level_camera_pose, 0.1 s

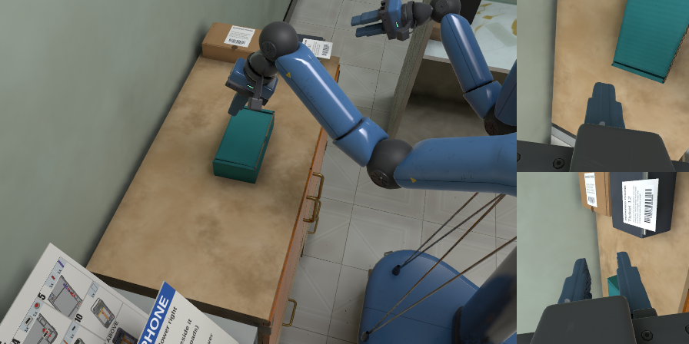R 276 840 1129, -86 44 25, 46 89 0, 30. L -49 807 788, -41 91 10, 88 42 -23, 0. Base. Camera 1040, 0 80 60, 100 -1 0
R569710532414544525546589500030 L488702447459591510588542477000 B500500500

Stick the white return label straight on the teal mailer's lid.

R572708537414544525543590489030 L488702447460591510588542477000
